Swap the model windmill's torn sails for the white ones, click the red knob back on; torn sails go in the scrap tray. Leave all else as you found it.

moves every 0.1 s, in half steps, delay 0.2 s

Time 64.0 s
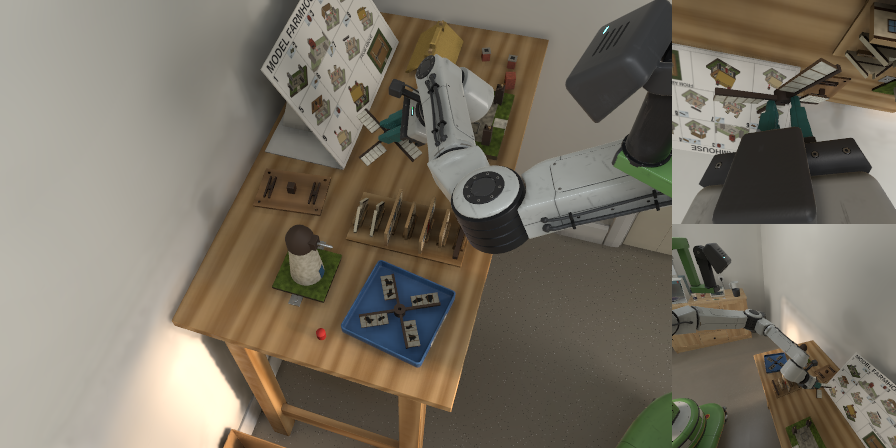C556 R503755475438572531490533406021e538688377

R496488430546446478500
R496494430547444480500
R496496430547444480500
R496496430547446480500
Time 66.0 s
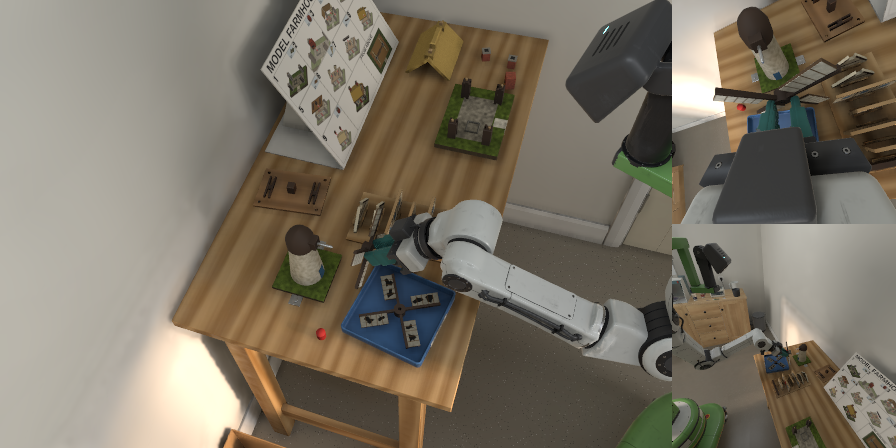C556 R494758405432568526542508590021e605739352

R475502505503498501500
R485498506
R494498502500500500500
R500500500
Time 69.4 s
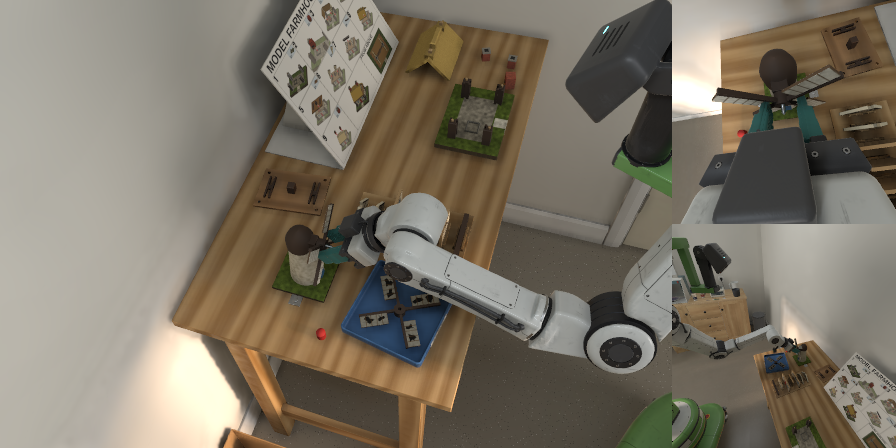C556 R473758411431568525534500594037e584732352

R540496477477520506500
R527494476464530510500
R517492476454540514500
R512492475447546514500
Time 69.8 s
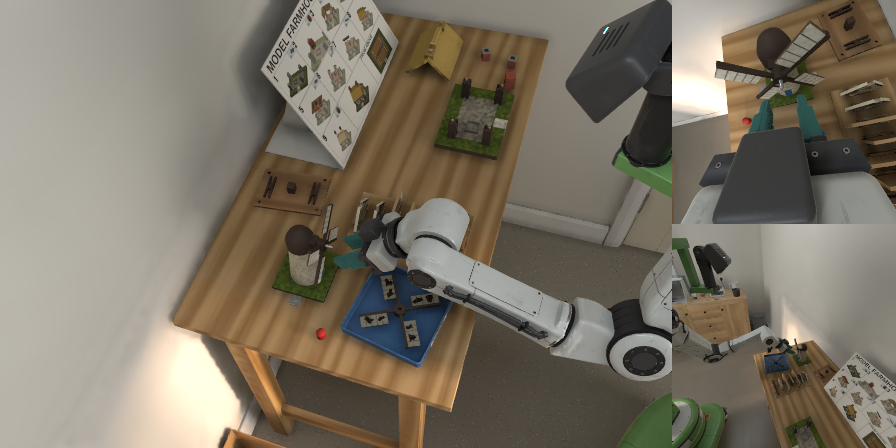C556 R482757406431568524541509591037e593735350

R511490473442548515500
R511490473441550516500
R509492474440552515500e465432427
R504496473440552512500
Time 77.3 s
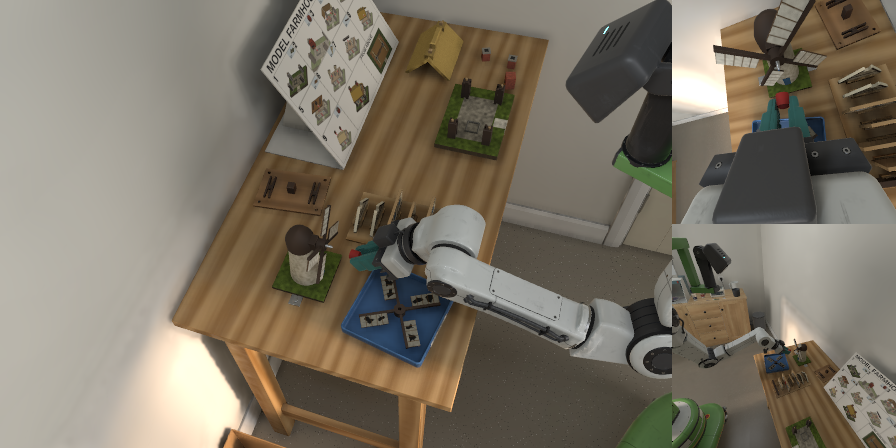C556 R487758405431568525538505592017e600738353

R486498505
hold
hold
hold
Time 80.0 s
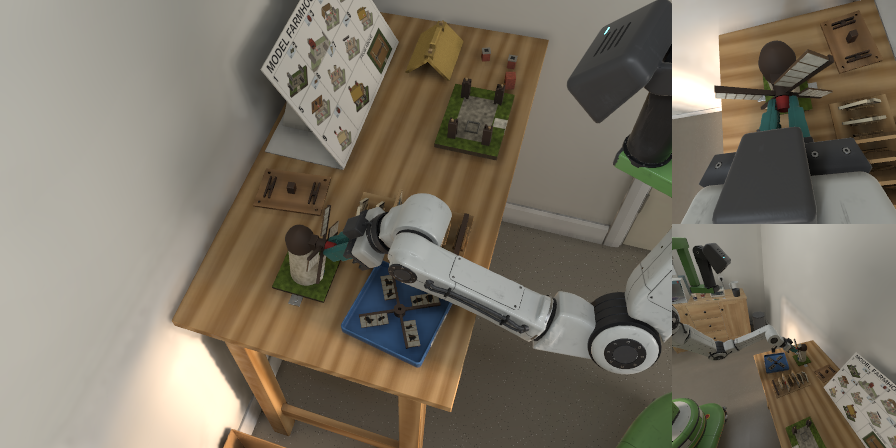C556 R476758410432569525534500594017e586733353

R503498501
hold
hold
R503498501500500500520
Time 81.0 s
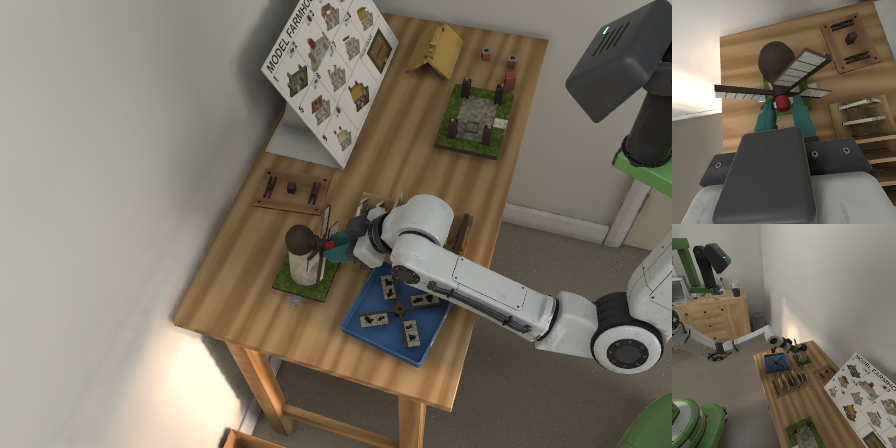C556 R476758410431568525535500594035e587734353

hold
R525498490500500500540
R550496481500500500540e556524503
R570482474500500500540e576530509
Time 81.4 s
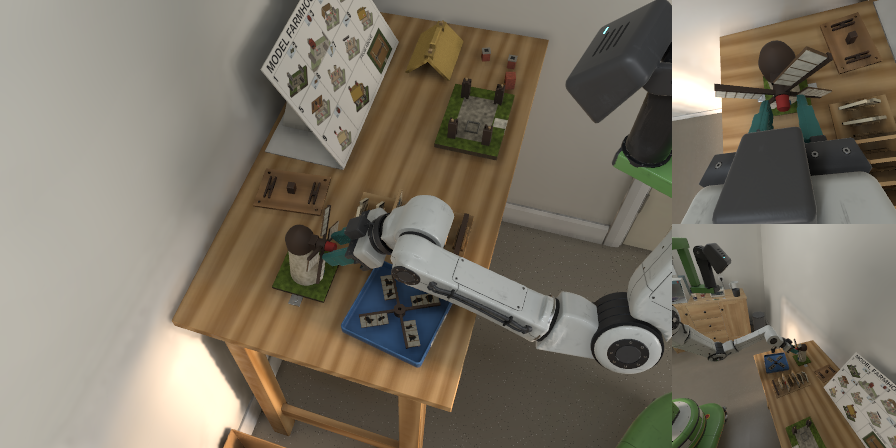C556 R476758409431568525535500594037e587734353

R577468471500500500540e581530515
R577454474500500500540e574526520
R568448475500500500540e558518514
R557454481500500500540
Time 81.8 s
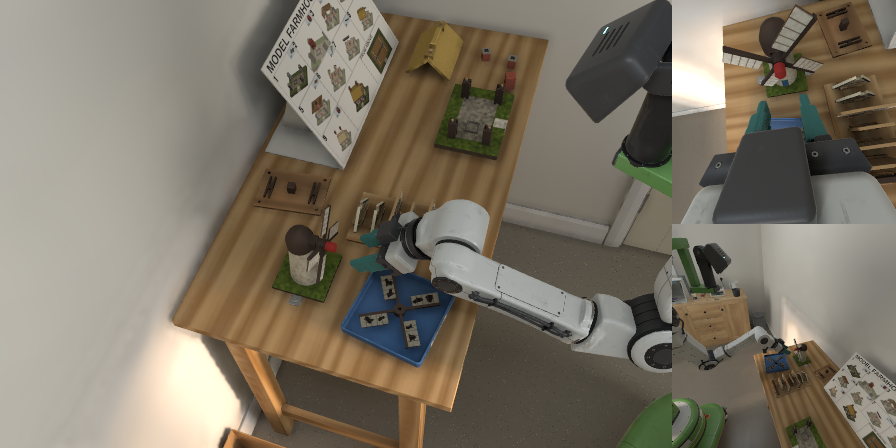C556 R493752403431568525534500594053e605741356

R546464483500500500533
R534474489
R523482491
R512492497
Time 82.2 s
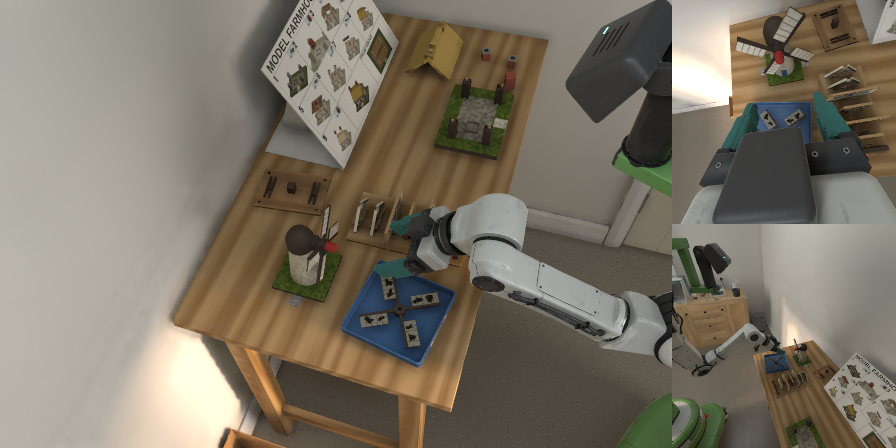C556 R502745400430567525534500594084e612742357

hold
hold
hold
hold
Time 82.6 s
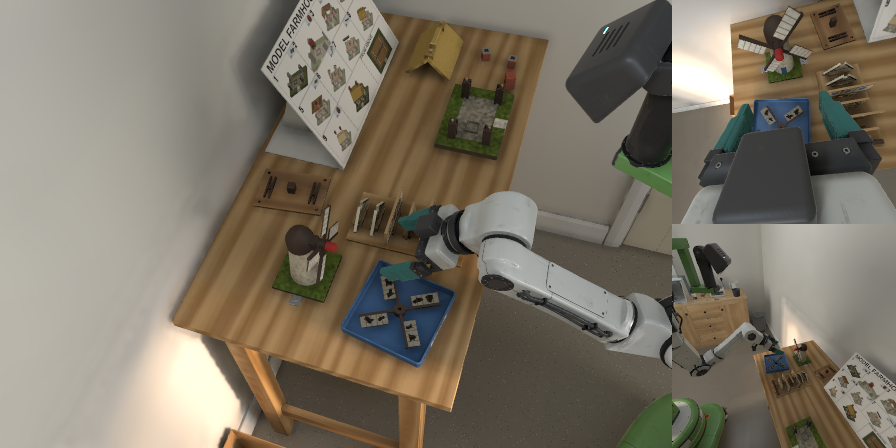C556 R504743399431568525534500594094e613742356

hold
hold
hold
hold
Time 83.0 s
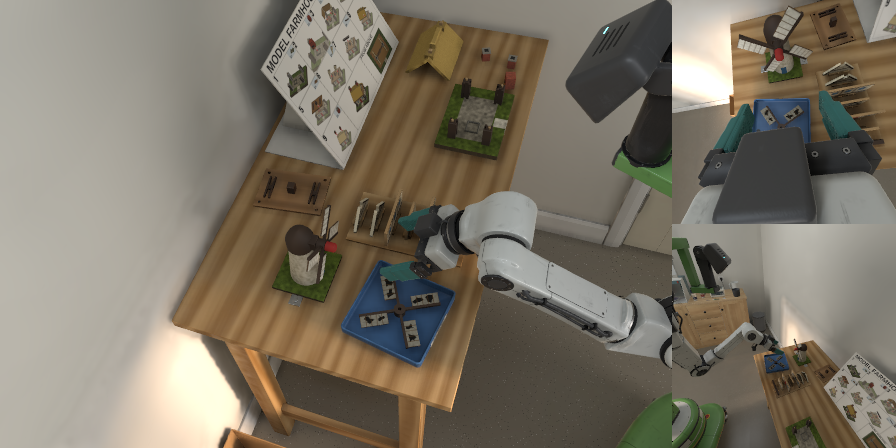C556 R504743399431568525534500594094e613742356

hold
hold
hold
hold
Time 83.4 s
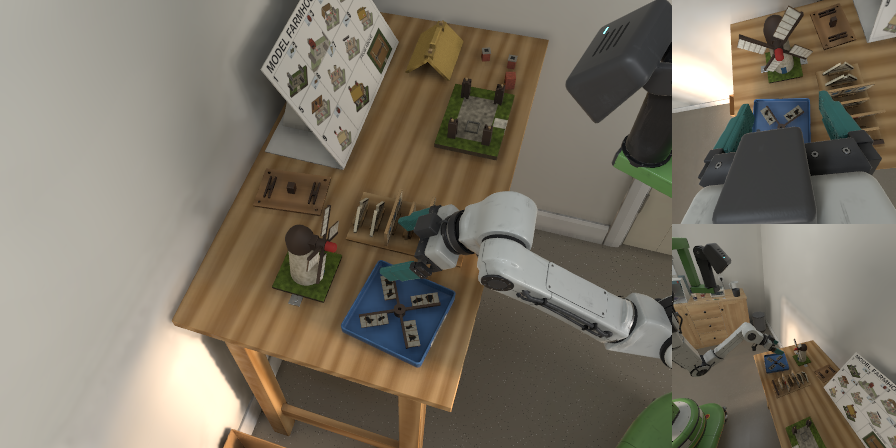C556 R504743399431568525534500594094e613742356

done
